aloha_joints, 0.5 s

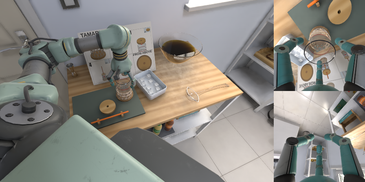R joints 71 73 -71 132 95 -100 35, 448 -346 199, 42 -4 -91, 54 82 21, 34, tips 0 -25 146, 21 12 147, -22 13 147. L joints 55 64 -56 115 119 -121 54, 417 358 133, 0 0 -100, -84 54 0, 96, tips 0 56 146, 49 -28 146, -48 -28 147. Torso joints 405. Base. Head 35 52. Camera 86 43 632, 50 35 -79, 57 -82 0
[0.960, 1.119, -0.972, 2.009, 2.076, -2.113, 0.947, 0.67, 0.000, 0.056, 0.146, 0.049, -0.028, 0.146, -0.048, -0.028, 0.147, 1.248, 1.265, -1.242, 2.297, 1.657, -1.746, 0.612, 0.24, 0.000, -0.025, 0.146, 0.021, 0.012, 0.147, -0.022, 0.013, 0.147, 0.405, 0.000, 0.000, 0.000, 0.609, 0.913]

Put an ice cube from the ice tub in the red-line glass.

[1.110, 1.066, -0.958, 1.953, 2.155, -2.233, 0.814, 0.43, 0.000, 0.037, 0.146, 0.032, -0.019, 0.146, -0.033, -0.019, 0.147, 1.248, 1.265, -1.242, 2.296, 1.657, -1.746, 0.612, 0.24, 0.000, -0.025, 0.147, 0.022, 0.012, 0.147, -0.021, 0.012, 0.147, 0.405, 0.000, 0.000, 0.000, 0.609, 0.912]
